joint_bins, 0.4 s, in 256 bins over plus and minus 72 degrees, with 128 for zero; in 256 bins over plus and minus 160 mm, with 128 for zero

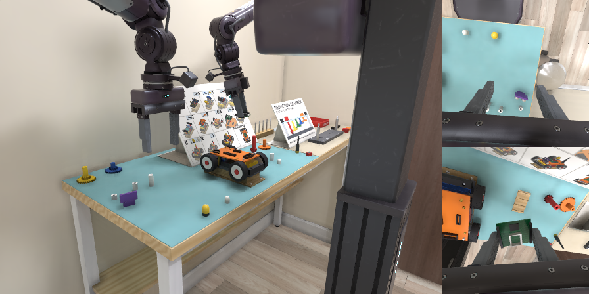R joints 103 35 -126 109 -74 10 -43, 383 -214 186, -21 -17 -96, 38 -92 8, 51. L joints 73 66 -94 136 -81 -19 159, 294 222 182, 0 0 -100, 0 100 0, 67. Torso joints 853. Base. Camera -207 616 364, 61 -74 -29, -77 -64 1

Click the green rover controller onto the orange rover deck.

130 113 123 140 133 112 81 94 128 128 128 128 128 128 128 156 129 128 128 128
